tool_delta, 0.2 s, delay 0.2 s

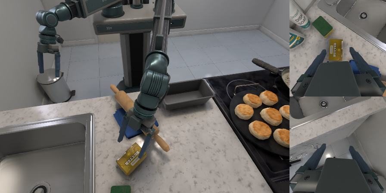R -452 502 572, -16 87 -47, -95 -1 31, 80. L -37 506 210, -29 88 -37, -80 -1 60, 80. Camera 607, 2 76 65, 100 -2 0

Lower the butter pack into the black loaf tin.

R500500500500500500500 L510492506494499513500
